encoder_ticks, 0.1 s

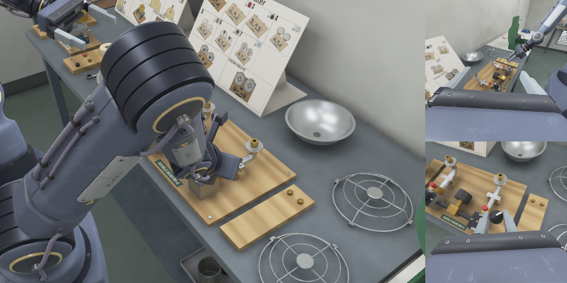R joints 16 28 17 132 7 -17 132, 461 -137 102, 61 33 -72, 49 -87 1, 30. L joints 33 1 -9 123 59 78 42, 367 237 296, 48 -84 -26, -87 -48 -7, 110. Torso joints 568. Base. Camera 39 -691 765, 44 62 -65, 81 -58 -1
2231,2370,2240,3553,2127,1852,3554,30,2422,2054,1949,3444,2725,2938,2530,110,568,0,0,2048

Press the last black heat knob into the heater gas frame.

2322,2377,2325,3532,2026,1935,3543,0,2422,2054,1949,3445,2725,2938,2530,110,568,0,0,2048
